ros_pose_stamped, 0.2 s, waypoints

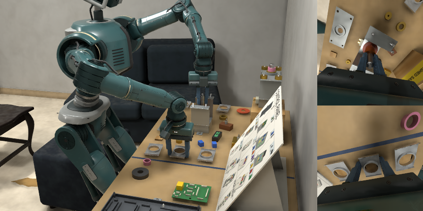R 423 -267 18, 1 17 -99, -100 1 -1, 53. L 464 -18 125, -1 0 -100, 97 24 -1, 18. Base. Camera 686 -1379 649, -27 89 -37, 96 28 -3
right_pose: {position: {x: 0.4227, y: -0.2668, z: 0.0178}, orientation: {x: -0.701, y: 0.708, z: 0.059, w: 0.063}}
right_gripper: {position: 0.0528}
left_pose: {position: {x: 0.4639, y: -0.0184, z: 0.1247}, orientation: {x: -0.616, y: -0.788, z: 0.001, w: 0.003}}
left_gripper: {position: 0.0184}
base: {forward: 0.0000, left: 0.0000, turn_left: 0.000}

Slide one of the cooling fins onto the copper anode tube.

right_pose: {position: {x: 0.4226, y: -0.2668, z: 0.0179}, orientation: {x: -0.701, y: 0.708, z: 0.058, w: 0.064}}
right_gripper: {position: 0.0430}
left_pose: {position: {x: 0.4640, y: -0.0184, z: 0.1237}, orientation: {x: -0.616, y: -0.788, z: 0.002, w: 0.003}}
left_gripper: {position: 0.0294}
